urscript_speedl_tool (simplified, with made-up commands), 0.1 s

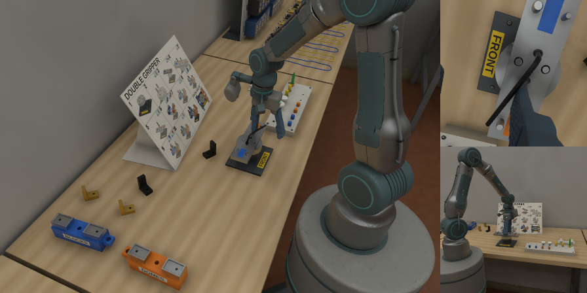R 138 724 887, -1 100 0, -92 -1 40, 72. Base. Camera 1695, 2 67 74, 100 -3 0

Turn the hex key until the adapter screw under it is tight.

speedl(in_tool([0.092, -0.131, 0.001, 0.00, 0.00, 0.00]), a=5)
rq_move(52)
set_base([0.000, 0.000, 0.00])
